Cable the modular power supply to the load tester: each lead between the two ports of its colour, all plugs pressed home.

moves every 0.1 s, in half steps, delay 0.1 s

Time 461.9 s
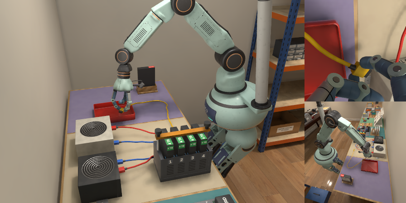C530 R463670525496596473470473408025t500528603i517507645m486506643e529554553

R495542484499494496500
R497532495
R500516500
hold
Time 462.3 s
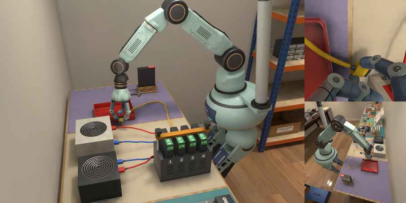C530 R462678521500596472473473407025t500529602i517507645m486506643e524559551

hold
hold
Ri505503500m495503499
Ri505503499
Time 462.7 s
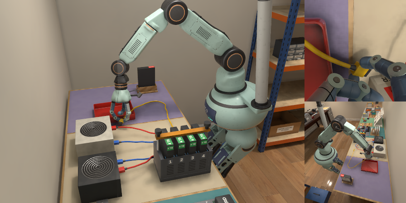C530 R463679521500596472473473407025t500528603i517507645m486506643e524559551

hold
Ri506504500m494504500
Ri502503501m495504503
Ri500502502m498503503
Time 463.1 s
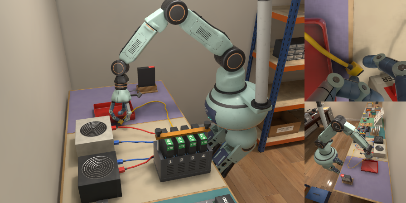C530 R463679521500596472473473408035t500529602i523510645m480509642e525559551

Rm501501502
Ri498500501m501501502
hold
hold
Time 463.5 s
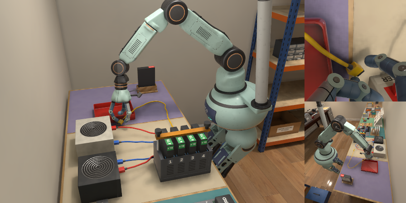C530 R463679521500596472473473408036t500528603i522512647m479512645e525559551

Rm500500501
hold
hold
R501494503504506501500
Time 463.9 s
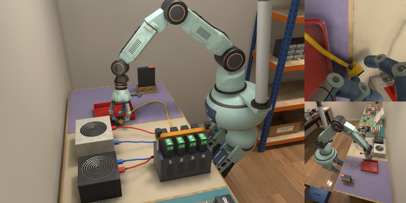C530 R463679521500596472473473408036t500529602i522512647m478512647e525559551

R503488505508514501500
R504490506511520499500
R506496506511522499500
R506498508511522499500
